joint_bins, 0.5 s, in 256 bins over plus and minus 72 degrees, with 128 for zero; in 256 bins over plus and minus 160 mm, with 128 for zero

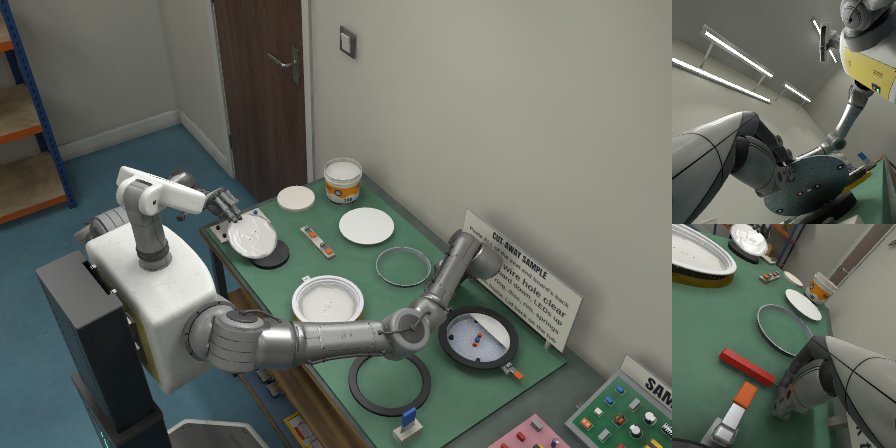R joints 62 35 -39 53 91 -79 -63, 772 -226 16, 0 -1 -100, 14 99 -1, 0, tips 19 45 122, 19 59 123, 7 47 77, -11 44 69. L joints -2 50 10 91 159 -84 -85, 452 349 99, 18 -94 -29, -6 29 -96, 0, tips 17 -40 133, 25 -52 135, 7 -52 134, -11 -47 60. Torso joints 659. Base. Camera -291 -989 1402, 49 57 -66, 76 -65 0

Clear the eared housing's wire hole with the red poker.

125 130 128 135 127 129 132 0 127 118 131 126 136 132 128 128 130 128 128 129 128 128 128 128 128 128 128 0 128 128 128 128 128 128 128 128 128 128 128 128 128 128 128 128
